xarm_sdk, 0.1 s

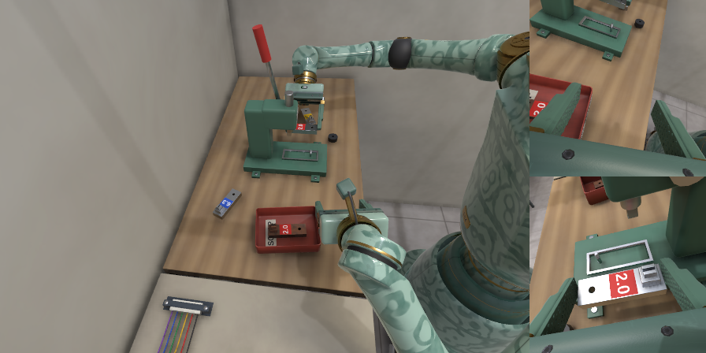R 606 -180 82, -8 83 -56, 100 9 0, 92. L 475 136 132, 20 -82 -54, -97 -24 0, 80. Base. Camera 505 524 645, 21 -64 -74, -97 -24 -7
right.set_servo_cartesian([606.2, -179.8, 81.7, -179.5, -56.1, 94.8])
right.set_gripper_position(710)
left.set_servo_cartesian([474.6, 135.7, 132.3, 179.6, -57.1, -75.7])
left.set_gripper_position(617)
base.move(0.0, 0.0, 0.0)

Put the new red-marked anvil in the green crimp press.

right.set_servo_cartesian([602.6, -147.9, 78.0, -179.3, -56.6, 95.1])
right.set_gripper_position(630)
left.set_servo_cartesian([474.4, 135.9, 132.4, 179.6, -57.1, -75.7])
base.move(0.1, 0.0, 0.0)
